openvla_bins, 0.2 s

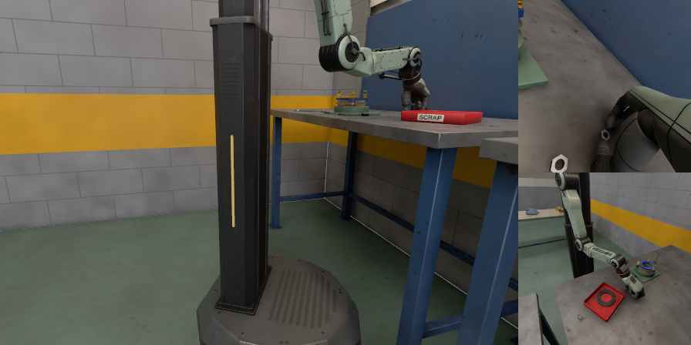R 624 -225 1195, 2 96 28, 78 -19 60, 14, tips 22 33 128, 23 80 131, 8 53 90, -13 48 79. Base. Camera 942, 1 -97 -26

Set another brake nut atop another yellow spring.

128 128 128 128 128 128 22 128 131 128 128 124 128 128 128 128 128 128 128 128 128 128
